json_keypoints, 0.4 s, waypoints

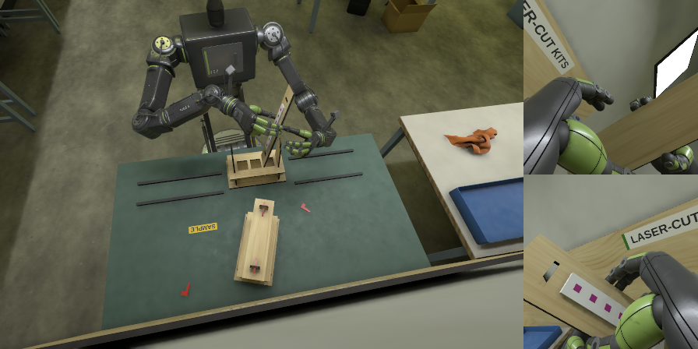R 536 84 438, 30 90 -30, 91 -17 39, 65, tips 15 6 124, 24 86 126, 6 86 125, -10 43 56, -22 42 51. L 562 114 392, -31 -90 30, -91 19 -36, 88, tips 15 5 124, 24 -98 126, 6 -98 125, -10 -40 66, -22 -39 59. Base. Camera 987 -120 1050, -42 16 -89, 28 96 4
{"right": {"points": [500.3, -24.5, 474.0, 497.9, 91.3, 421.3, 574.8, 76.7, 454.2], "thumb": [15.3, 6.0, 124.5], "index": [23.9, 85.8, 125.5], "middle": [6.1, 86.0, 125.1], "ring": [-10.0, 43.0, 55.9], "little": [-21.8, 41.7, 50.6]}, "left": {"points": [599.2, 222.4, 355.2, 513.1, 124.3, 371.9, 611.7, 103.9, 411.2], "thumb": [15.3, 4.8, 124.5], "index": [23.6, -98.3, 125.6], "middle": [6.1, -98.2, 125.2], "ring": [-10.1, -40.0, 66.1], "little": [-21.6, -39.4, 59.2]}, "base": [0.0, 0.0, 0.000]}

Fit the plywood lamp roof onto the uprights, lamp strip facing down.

{"right": {"points": [500.1, -24.3, 474.4, 504.4, 90.2, 424.3, 567.9, 78.3, 451.6], "thumb": [16.1, 23.8, 123.5], "index": [21.9, 75.8, 124.5], "middle": [6.5, 77.4, 123.8], "ring": [-10.3, 42.4, 56.2], "little": [-21.1, 40.9, 51.2]}, "left": {"points": [584.5, 190.5, 368.4, 500.4, 90.4, 382.5, 598.2, 72.1, 423.9], "thumb": [15.4, 4.8, 124.5], "index": [23.5, -98.2, 125.6], "middle": [6.1, -98.4, 125.2], "ring": [-10.2, -40.2, 65.5], "little": [-20.8, -39.5, 58.6]}, "base": [0.2, -0.1, 0.000]}
